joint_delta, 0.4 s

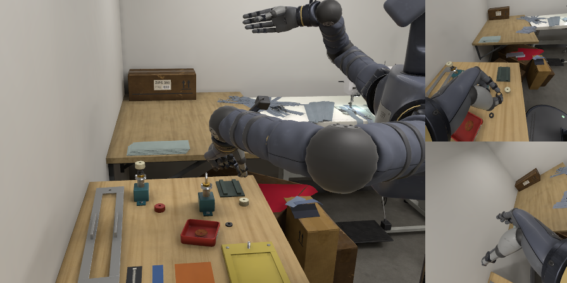R joints 120 72 -68 137 -126 97 -28, 461 -291 463, 91 37 -17, 37 -93 -4, 96, tips 15 -12 123, 21 106 124, 4 106 125, -13 107 122, -28 104 102. L joints 107 55 -108 113 125 -43 3, 443 90 133, -37 -33 -87, -66 75 -1, 2, tips 15 -33 125, 16 -58 126, 6 -44 67, -10 -41 60, -21 -40 54. Torso joints 627. Base. Camera 345 1055 545, 16 -93 -33, -98 -17 1

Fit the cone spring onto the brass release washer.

R502499501500502501499500 L449381550320542457446498t501492498i501508498m500500500r500500500l500500500 T499 B500500500
